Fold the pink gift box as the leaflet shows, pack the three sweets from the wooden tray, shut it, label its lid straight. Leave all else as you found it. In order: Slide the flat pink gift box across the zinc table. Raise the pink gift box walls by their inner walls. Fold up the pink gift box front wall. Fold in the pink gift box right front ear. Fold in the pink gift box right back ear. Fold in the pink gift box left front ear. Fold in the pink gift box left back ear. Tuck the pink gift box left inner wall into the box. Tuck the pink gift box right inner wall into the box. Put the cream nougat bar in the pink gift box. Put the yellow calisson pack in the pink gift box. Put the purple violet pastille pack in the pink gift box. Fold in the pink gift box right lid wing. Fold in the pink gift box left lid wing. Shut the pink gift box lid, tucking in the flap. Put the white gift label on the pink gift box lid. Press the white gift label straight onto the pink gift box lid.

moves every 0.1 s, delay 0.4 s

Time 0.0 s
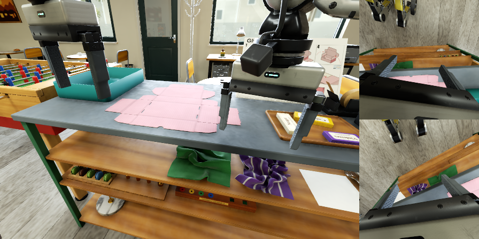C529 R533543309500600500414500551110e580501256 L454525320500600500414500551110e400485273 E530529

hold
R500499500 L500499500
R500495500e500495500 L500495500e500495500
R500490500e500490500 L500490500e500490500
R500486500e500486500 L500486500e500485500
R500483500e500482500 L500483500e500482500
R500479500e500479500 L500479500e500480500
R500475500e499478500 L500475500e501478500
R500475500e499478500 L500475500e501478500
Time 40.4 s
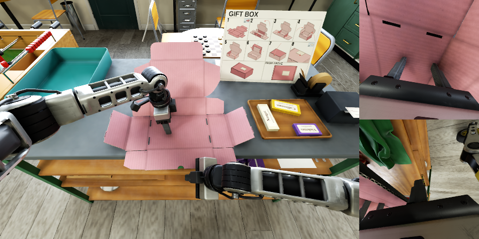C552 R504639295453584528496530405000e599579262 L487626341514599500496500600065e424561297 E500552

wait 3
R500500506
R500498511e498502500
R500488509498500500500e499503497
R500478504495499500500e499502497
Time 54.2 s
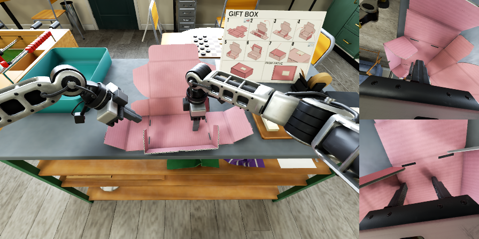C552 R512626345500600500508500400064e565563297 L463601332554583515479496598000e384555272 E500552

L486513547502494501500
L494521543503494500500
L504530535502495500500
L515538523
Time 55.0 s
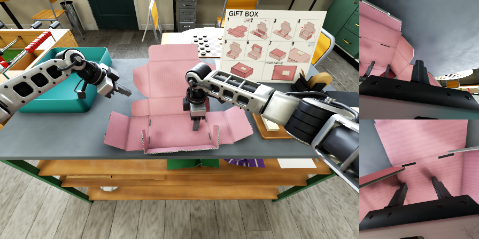C552 R512626345500600500508500400064e565563297 L449610369550582529462491592000e398557286 E500552

hold
hold
hold
L500502501
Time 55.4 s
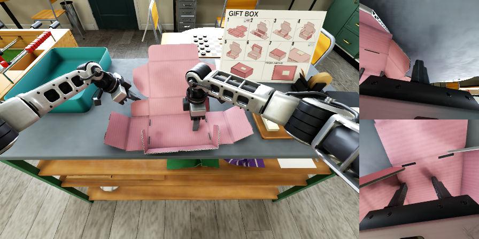C552 R512626345500600500508500400064e565563297 L455620372549582529461490592000e405562289 E500552

L500502502
L500502502500500500500
hold
hold
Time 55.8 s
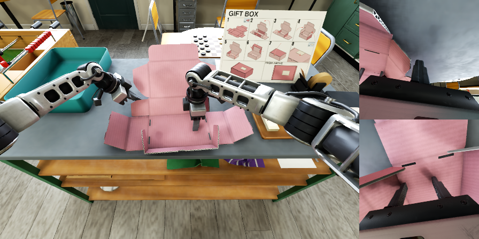C552 R512626345500600500508500400064e565563297 L455620371549582529461490592000e405562289 E500552

L497496485
L495491468501500501500
L497490463505499502500
R501510500500501500500 L505494461508499503500
L520493469509500503500
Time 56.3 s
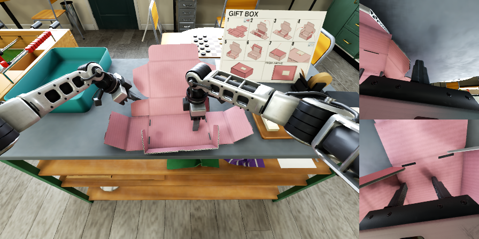C552 R512626345500600500508500400064e565563297 L455621372549582530461490592000e406562289 E500552

L533493479508500503500
R500510500 L541497493505500501500
L542503505
L538513514
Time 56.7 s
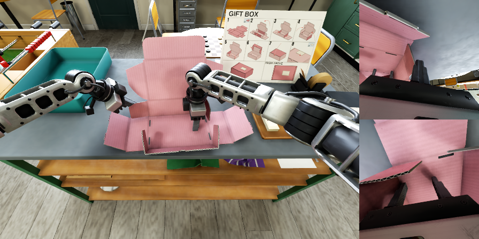C552 R512626345500600500508500400064e565563297 L454615357546581537460481590000e391560277 E500552

L533519517e529511519
L519515512
L507508505501500500500
L502505502
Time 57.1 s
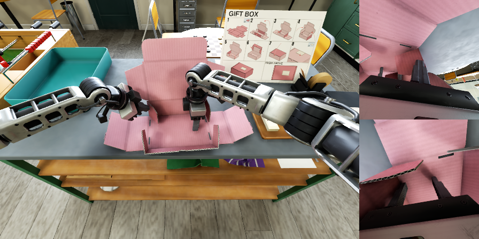C552 R512626345500600500508500400064e565563297 L469614353543578544460473588000e394563278 E500552

L501504500500501501500
L500496494501506504500
L499487488503512508500
L497482486504514510500
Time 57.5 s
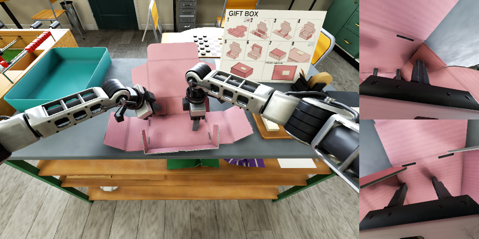C552 R512625345500600500508500400064e565563297 L478619357544578545460472588000e402566283 E500552

L497483485504514509500
L497483485504515509500
L496483486504515509500
L494485487503514509500
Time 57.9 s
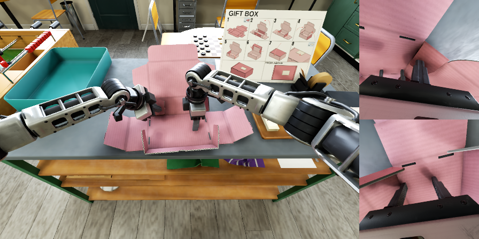C552 R512625345500600500508500400064e565563297 L478617354543580543471468590000e401564283 E500552

L492488486503515509500
L488490487503515509500
L485492488503515508500
L482494488503515508500e486486492
